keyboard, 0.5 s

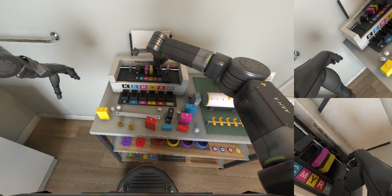R 74 425 558, 21 98 -1, 7 -1 100, 32, tips 15 15 125, 15 78 125, 6 45 63, -10 43 56, -22 41 51. L -339 369 358, 0 100 0, -25 0 -97, 96, tips 15 12 123, 21 -106 124, 4 -106 125, -13 -107 122, -28 -104 102. Base. Head 0 50. Camera 561, 0 78 62, 100 0 0

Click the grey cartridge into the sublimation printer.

R> d1 r31 j10 z5 thumb 0 -4 0 index 0 4 0 middle 0 -1 8 ring 0 -2 6 little 0 -1 5
